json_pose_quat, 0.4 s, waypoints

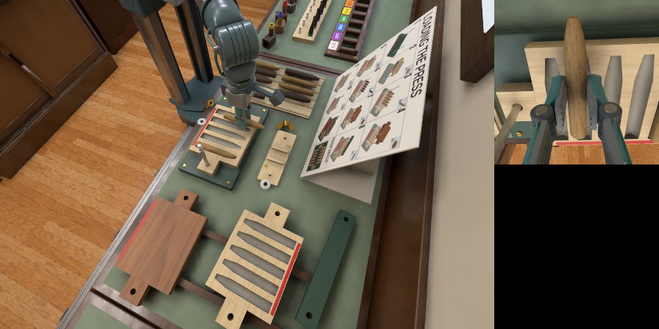R 658 -391 79, 0 1 -100, 23 -97 -1, 18. Base. Camera 918 -696 580, -30 34 -89, 81 59 -4
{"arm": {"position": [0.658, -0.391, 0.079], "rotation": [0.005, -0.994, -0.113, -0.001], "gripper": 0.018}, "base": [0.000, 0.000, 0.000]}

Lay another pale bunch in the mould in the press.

{"arm": {"position": [0.633, -0.471, 0.075], "rotation": [0.003, -0.994, -0.113, 0.000], "gripper": 0.016}}
